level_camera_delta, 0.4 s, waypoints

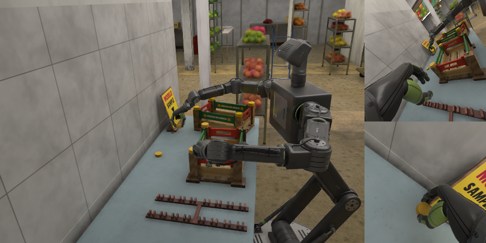R -76 729 1692, -5 100 1, -96 -5 27, 33, tips 15 21 124, 23 68 125, 6 70 125, -10 40 61, -21 40 56. L 54 566 944, -10 91 40, 23 41 -88, 26, tips 15 -26 125, 24 -67 125, 6 -67 125, -10 -40 66, -21 -39 59. Base. Camera 804, -3 39 92, 100 7 0

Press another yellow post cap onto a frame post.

R515406471500496500485t504540484i498481494m500479492r500500497l500501497 L500500500500500500501t500500500i500500500m500500500r500500500l500499499 B500500500
